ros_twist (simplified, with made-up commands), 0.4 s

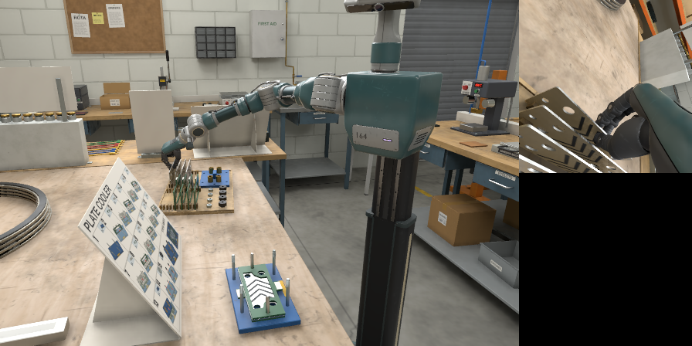R 220 -830 77, -18 -32 -93, 75 -65 8, 0, tips 15 38 125, 24 52 126, 7 53 126, -10 40 66, -21 39 59. Base. Camera 1009 478 545, -67 -67 -32, -71 71 0

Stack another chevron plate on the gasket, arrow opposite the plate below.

twist: {linear: {x: -0.009, y: 0.005, z: 0.042}, angular: {x: 0.00, y: 0.00, z: 0.00}}
gripper: {position: 0.000}
thumb: {thumb_x: 0.007, thumb_y: 0.042, thumb_z: -0.017}
index: {index_x: -0.005, index_y: -0.017, index_z: -0.008}
middle: {middle_x: -0.003, middle_y: -0.018, middle_z: -0.010}
ring: {ring_x: 0.000, ring_y: 0.000, ring_z: -0.011}
little: {little_x: 0.002, little_y: 0.002, little_z: -0.009}
cmd_vel: {linear: {x: 0.000, y: 0.000}, angular: {z: 0.000}}
